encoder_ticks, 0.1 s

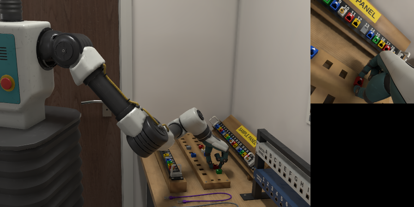R joints -7 44 87 8 -66 74, 366 -585 42, 0 0 -100, 42 -91 0, 10, tips 15 29 124, 16 64 126, 6 44 74, -10 40 66, -22 39 59. Torso joints 444. Base. Camera -981 -706 677, 93 25 -28, 26 -96 1
1969,2543,3032,2136,1296,2886,10,15,29,124,16,64,126,6,44,74,-10,40,66,-22,39,59,444,0,0,2048

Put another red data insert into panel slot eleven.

1969,2543,3032,2137,1296,2886,0,15,33,124,16,57,126,6,44,74,-10,40,66,-21,39,59,444,0,0,2048
